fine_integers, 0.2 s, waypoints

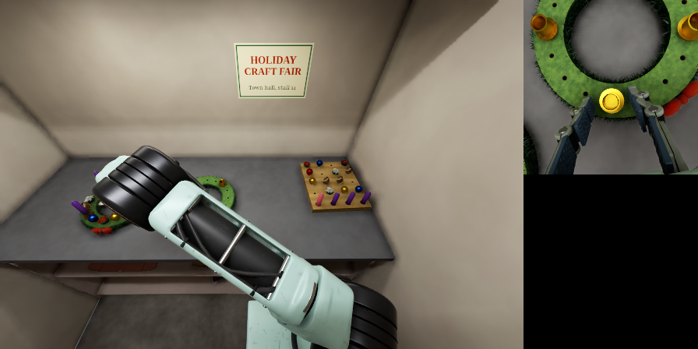R 444 476 59, 31 -15 -94, -45 -89 -1, 53. Base. Camera 1 135 727, 70 0 -72, -1 -100 0
44354,47557,5917,29403,-6963,5224,5276,0,0,0

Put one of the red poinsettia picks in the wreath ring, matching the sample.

44453,47457,8017,29403,-6962,5225,5272,-12,-11,0
